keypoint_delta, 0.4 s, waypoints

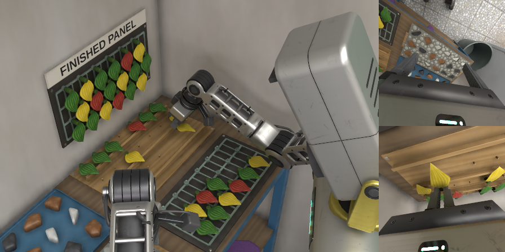R -47 975 1094, -35 91 24, -57 0 -82, 9. L -86 743 453, 0 100 0, -23 0 -97, 110. Base. Camera 1042, 0 67 74, 100 1 0

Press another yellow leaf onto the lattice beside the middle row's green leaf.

R590505396496502492501500500 B500500500
